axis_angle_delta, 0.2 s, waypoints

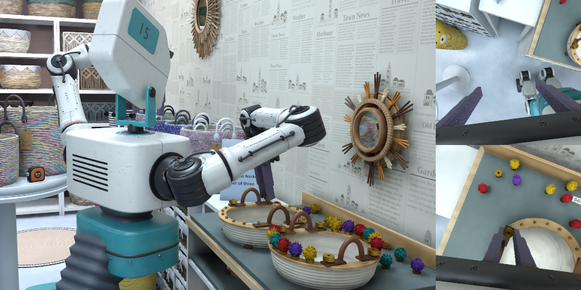R 495 -104 911, 25 -5 -97, -21 -98 0, 23. L 327 296 1156, 0 0 -100, 0 -100 0, 128. Base. Camera -646 -1027 1274, 70 70 -14, 71 -70 2

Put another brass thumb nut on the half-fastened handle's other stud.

right position: 0.0 0.0 -0.4; rotation: -0.04 -0.08 -1.00 0.8; gripper: 0.0
left position: 0.0 0.0 0.0
base: 0.0 0.0 0.0
